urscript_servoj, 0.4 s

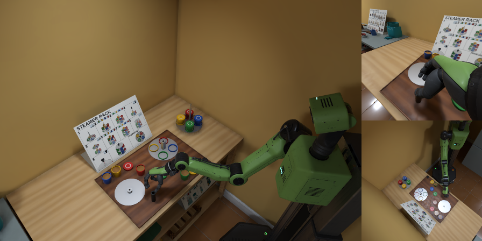R joints 32 -9 78 -64 32, 684 -43 117, 18 45 -87, 93 -36 0, 34, tips 15 22 125, 24 71 125, 6 71 126, -10 40 66. Torso joints 719. Base. Camera 509 647 1259, 5 -72 -69, -99 -11 4
servoj([0.5503, -0.1493, 1.3605, -1.1222, 0.5639])
rq_move(165)
set_thumb([0.015, 0.022, 0.125])
set_index([0.024, 0.071, 0.125])
set_middle([0.006, 0.071, 0.126])
set_ring([-0.010, 0.040, 0.066])
set_torso([0.719])
set_base([0.000, 0.000, 0.0000])

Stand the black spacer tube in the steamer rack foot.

servoj([0.5234, -0.1583, 1.3905, -1.1217, 0.5754])
set_index([0.023, 0.071, 0.126])
set_middle([0.006, 0.072, 0.126])
